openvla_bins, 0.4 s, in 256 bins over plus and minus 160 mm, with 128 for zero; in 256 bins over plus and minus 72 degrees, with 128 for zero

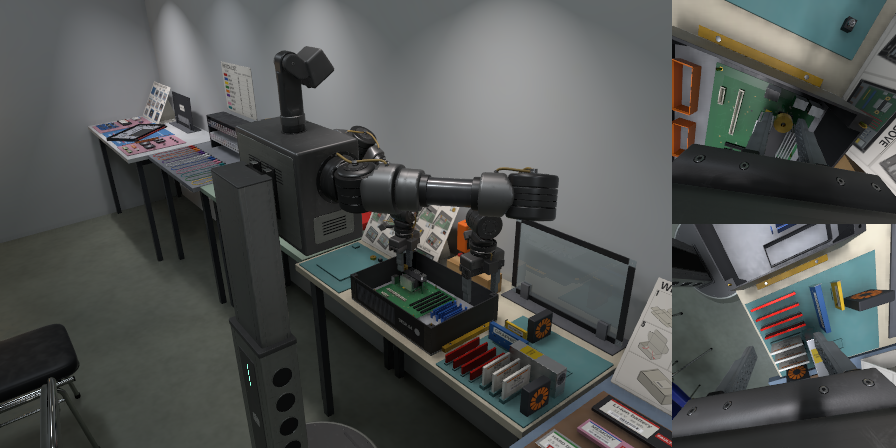R 388 183 1506, 7 91 42, 90 -24 37, 80. L 240 144 1965, 6 91 42, 73 -33 59, 33. Base. Camera 1054, -7 -91 -42

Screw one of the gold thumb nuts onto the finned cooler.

128 128 128 128 128 128 185 128 128 128 122 46 90 76 128 128 128
